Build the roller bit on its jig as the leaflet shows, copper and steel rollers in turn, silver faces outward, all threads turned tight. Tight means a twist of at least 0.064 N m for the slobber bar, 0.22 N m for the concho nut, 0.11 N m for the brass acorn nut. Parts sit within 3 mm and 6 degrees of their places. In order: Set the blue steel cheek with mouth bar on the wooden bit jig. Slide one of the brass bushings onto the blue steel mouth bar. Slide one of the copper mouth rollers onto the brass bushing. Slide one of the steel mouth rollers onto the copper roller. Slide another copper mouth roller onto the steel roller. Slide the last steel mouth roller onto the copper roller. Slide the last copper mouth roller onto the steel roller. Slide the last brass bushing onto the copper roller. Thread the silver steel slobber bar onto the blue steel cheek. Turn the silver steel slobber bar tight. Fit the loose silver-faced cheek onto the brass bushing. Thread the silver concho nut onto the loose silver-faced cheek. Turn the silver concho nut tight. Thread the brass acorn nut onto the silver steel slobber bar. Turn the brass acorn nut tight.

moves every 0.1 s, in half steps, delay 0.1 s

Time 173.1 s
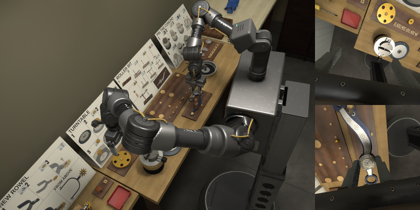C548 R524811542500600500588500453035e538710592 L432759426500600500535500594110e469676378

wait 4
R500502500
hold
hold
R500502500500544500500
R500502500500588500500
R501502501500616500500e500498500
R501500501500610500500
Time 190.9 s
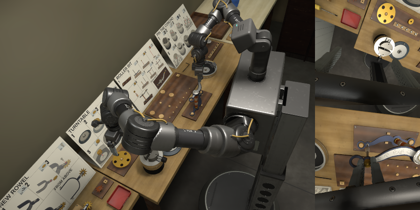C548 R532811569500600500480500402015e568714608 L432759426500600500535500594110e469676377

hold
hold
R501498499
R501496499
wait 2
R500496500500454500510
R500496500500406500509
R501498499500380500500e500496500
R501498499500378500500
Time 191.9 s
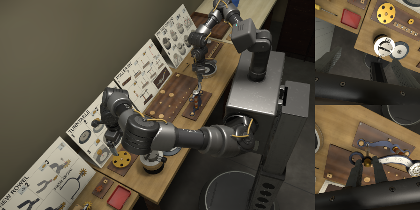C548 R532811569500600500519500402024e569714608 L432759426500600500535500594110e469676377

R500500500500376500500
R500500500500376500500
R500500500500378500500e499496499
R500500500500378500500
R500500500501378501500
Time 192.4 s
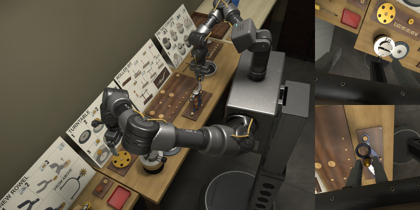C548 R532811569500600500594500467024e569714608 L432759426500600500535500594110e469676377

R501500499501376501500e501500501
R503500500500376500500
R500500500500376500500e500496500
R500500500500376500500
R500500500501378501500e500496500
